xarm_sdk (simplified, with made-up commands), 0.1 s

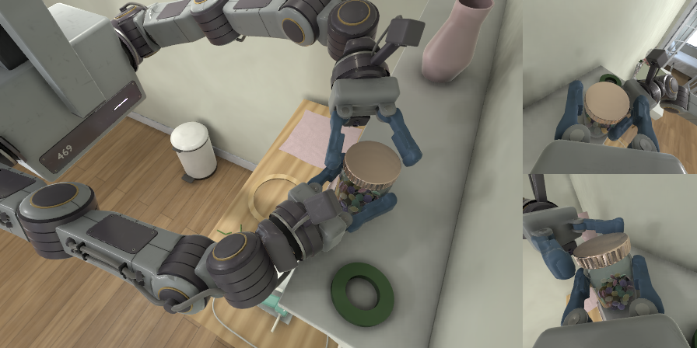R 635 23 1473, 42 91 0, 91 -42 0, 60. L 634 31 1518, 49 -83 -26, -86 -51 0, 72. Base. Camera 639 -200 1787, -32 46 -83, 87 50 -6
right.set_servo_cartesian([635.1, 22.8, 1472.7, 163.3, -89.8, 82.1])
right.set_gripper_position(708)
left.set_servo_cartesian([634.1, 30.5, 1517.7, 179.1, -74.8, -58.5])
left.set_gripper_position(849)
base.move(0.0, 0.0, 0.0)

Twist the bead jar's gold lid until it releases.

right.set_servo_cartesian([635.0, 22.9, 1472.7, 175.8, -89.7, 69.6])
right.set_gripper_position(603)
left.set_servo_cartesian([633.0, 31.1, 1517.7, 180.4, -74.9, -61.2])
base.move(0.0, 0.2, 0.0)
